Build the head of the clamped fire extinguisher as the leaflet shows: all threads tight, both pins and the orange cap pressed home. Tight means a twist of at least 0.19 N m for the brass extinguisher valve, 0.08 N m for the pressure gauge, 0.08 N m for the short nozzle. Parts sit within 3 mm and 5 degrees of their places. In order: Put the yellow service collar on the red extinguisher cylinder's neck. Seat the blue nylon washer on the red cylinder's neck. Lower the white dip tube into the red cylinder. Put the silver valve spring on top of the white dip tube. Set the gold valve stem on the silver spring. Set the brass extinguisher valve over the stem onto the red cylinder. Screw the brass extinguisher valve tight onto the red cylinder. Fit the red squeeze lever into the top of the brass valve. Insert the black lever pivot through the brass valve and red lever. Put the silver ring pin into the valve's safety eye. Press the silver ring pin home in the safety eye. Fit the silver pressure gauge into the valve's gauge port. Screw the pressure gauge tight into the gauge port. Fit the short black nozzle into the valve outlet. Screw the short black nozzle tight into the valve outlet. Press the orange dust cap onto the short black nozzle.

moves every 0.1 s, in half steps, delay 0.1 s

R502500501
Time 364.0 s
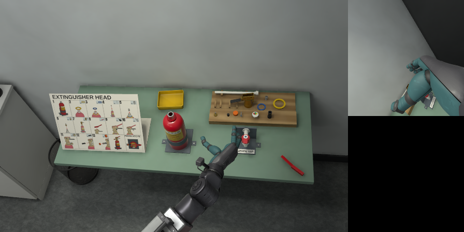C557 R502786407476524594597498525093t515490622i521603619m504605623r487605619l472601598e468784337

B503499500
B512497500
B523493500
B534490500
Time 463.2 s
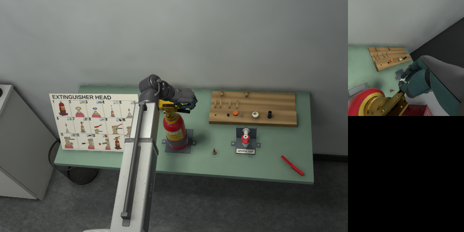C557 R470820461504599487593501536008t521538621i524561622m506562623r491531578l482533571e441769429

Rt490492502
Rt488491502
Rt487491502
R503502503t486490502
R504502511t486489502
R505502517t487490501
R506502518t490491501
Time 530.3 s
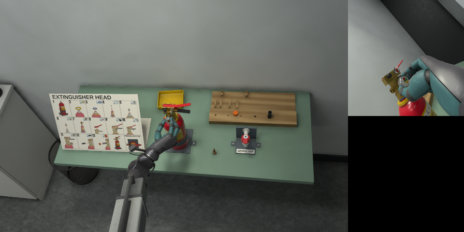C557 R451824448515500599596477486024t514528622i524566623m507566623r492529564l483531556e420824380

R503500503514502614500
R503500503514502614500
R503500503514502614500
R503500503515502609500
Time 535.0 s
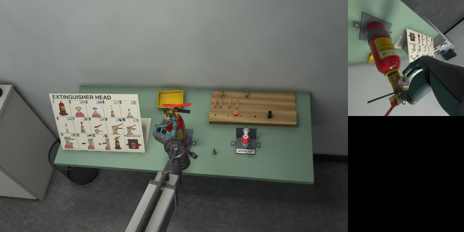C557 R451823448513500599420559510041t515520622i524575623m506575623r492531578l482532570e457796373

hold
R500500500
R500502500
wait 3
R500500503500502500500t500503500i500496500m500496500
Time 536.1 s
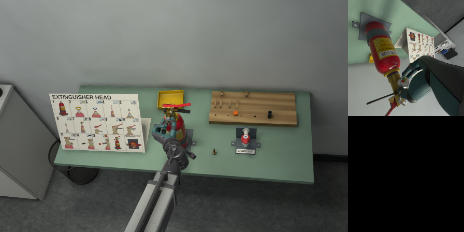C557 R450823448515501599420559512030t515524622i524569623m506569623r492531578l482532570e456796373

Rt500504500i500494500m500494500
Rt501505498i499496499m500496498
R502500501501500506500t502517495i498491498m500492496r500499497l501499498
R502500501503500531500t503527489i498486496m499486494r500499496l502499496
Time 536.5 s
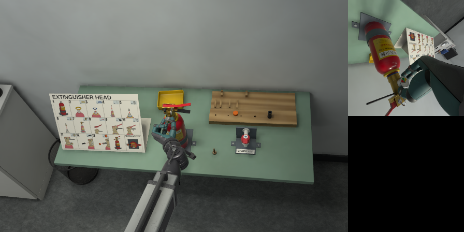C557 R450824448515501599420559512026t515525622i524566623m506566623r492531578l482532570e456796373

R503500500508500560500t503530488i498484496m499485494r500499496
R503500500514500585500t504531488i498484496m499485494r500499496l502500496
R502502501515500602500t504530488r500499496l501499496
R502500501518500609500r500499496l501499496
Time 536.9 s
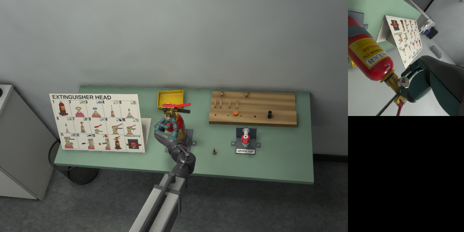C557 R450824448515501599402512515024t514526622i524565623m506565623r492530573l483531565e461804373

R502500501519502610500r500499496l501499496
R502502501519502610500t505530487r500499496l501500496
R502502501518500609500r500499496
R502502501516500611500i497484495r500499496l500500498
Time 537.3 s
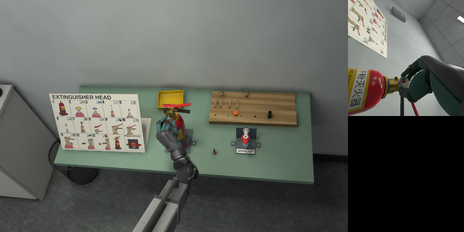C557 R450824448515501599425435512024t514527622i525565623m505565623r492529569l484530560e460823375

R502502501516500611500
R499502502518502609500m500484493r500500497l500501499
R499502502516502611500
R499502502516502611500
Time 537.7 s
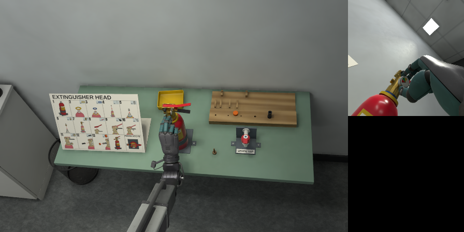C557 R450824448515501599497400501024t514527622i524565623m506566623r492528566l483531557e446836378

R499500502516502611500t506529488r500501498
R499500502516500611500
R499500502516500611500
R499500502516502611500
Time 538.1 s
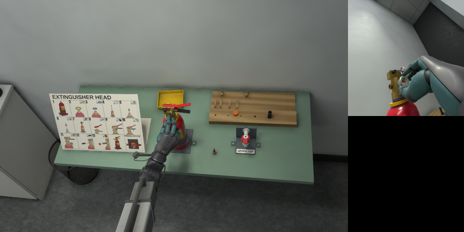C557 R451824448514500599572431490024t515527622i524565623m506566623r492529564l483531557e428833380

R499500502515502609500
R499500502515500609500
R499498502516500611500
R499498502515500612500
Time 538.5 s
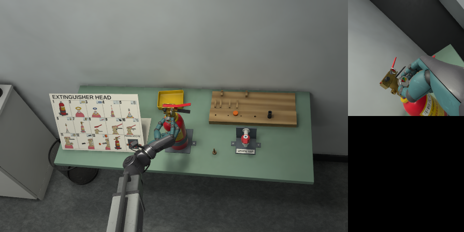C557 R451824448515500599599507485024t516527622i524566623m506566623r492529564l483531557e418817381

R500498500515500609500
R502500501515500609500
R502500501515500607500
R502498501513500592500t502529488i497482495r499500498
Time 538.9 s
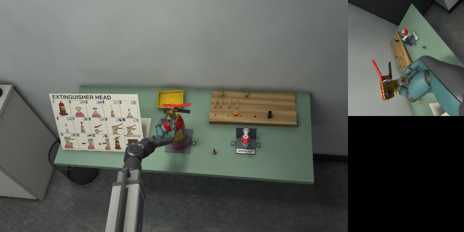C557 R450824448515501599561579490024t516527622i524566623m506565623r492529564l483531557e422798379

R502498501511500573500
R502498501506498541500
R502498501502498514500
hold
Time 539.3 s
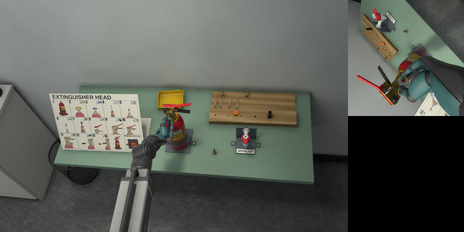C557 R450823448515500599521598496024t515528621i525566623m506566623r492529564l483531557e432791376

hold
R501500498t502521492i497486496m500487495r500500499
Rt501507498i499495499m500496499
Rt500499500i500501500m500501500r499500500l500500499
Rr499500500l499500500
Rr500500499l500500501
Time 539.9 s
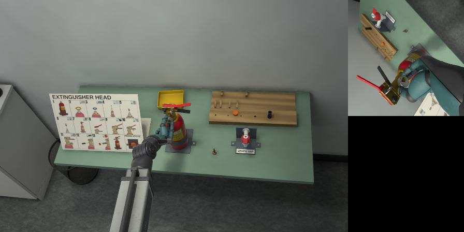C557 R450823448515501599521598496027t515526622i525568623m506568624r492529564l482531556e432791376

R501500498500500497500t500499500i500501500m500500499r501500500l501500501
R501500493497500472500t500497500i500502500m500502500l501500500
R500502487491498441500t500494500i500506500m500506500r500500503l500500502
R503502487487498418500i499506500m500507500l500499506
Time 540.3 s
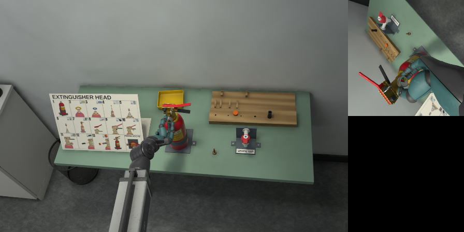C557 R450823447514501599535593494031t515524622i525570623m506570623r492529565l482531557e430791376

R502500491486500402500r499501509l500500510
R500498497487500392500m500502499l500500505
R500498500486500389500l500502508
R502500501488500388500r500501503
